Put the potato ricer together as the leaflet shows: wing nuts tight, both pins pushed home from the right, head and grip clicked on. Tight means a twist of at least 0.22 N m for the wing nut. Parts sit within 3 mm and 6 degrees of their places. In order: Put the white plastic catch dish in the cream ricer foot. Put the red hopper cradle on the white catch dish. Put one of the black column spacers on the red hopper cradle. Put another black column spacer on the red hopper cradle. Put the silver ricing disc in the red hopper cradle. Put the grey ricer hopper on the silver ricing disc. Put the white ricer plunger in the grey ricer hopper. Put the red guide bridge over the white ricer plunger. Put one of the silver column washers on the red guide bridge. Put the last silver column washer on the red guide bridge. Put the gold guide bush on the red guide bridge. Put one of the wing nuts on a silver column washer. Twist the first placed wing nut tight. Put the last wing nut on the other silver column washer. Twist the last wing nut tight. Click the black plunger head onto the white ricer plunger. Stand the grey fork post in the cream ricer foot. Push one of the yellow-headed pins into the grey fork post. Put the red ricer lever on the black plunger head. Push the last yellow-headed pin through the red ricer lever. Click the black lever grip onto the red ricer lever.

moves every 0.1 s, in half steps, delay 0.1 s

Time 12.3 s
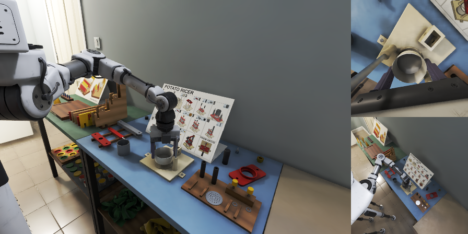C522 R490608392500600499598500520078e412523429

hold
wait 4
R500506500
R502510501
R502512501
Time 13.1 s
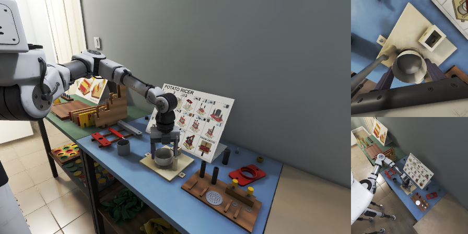C522 R490609392500600500598500520078e412523429

R500512500
R500510500
R500506500
R500504500
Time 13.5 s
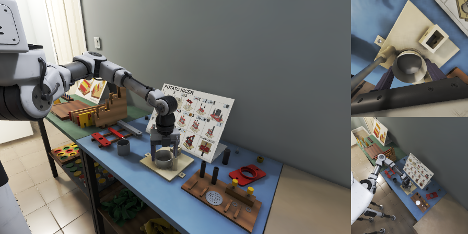C522 R491611393500600500598500520078e413525429

hold
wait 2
R500500500500500500511
hold
hold
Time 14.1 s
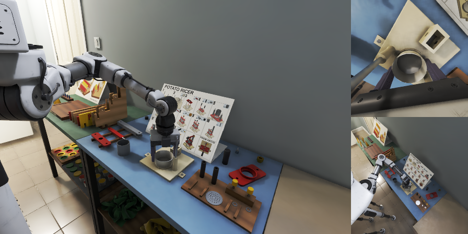C522 R491612393500600500598500520078e413525429

hold
hold
hold
R500488500
R500472500
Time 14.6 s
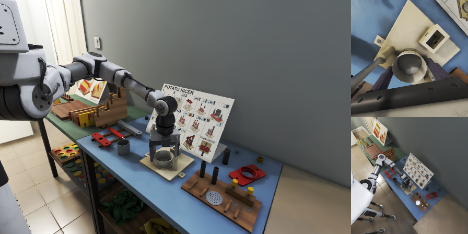C522 R491611393500600500598500520089e413525429

R500446500500502500500
R503422500500506500495e493452493
R514406498500508500500
R527402497500510500500
